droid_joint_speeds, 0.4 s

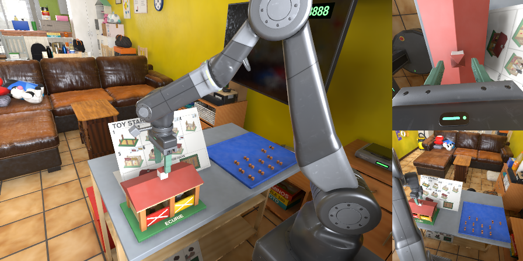R joints -37 37 86 0 57 125, 497 243 957, 0 0 -100, 100 2 0, 56. Torso joints 465. Base. Camera -46 508 1383, 73 -53 -44, -57 -82 6

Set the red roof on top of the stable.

[-0.05, -0.43, 0.17, 0.00, 0.26, 0.05, 0.49, 0.000, 0.000, 0.000, 0.000]
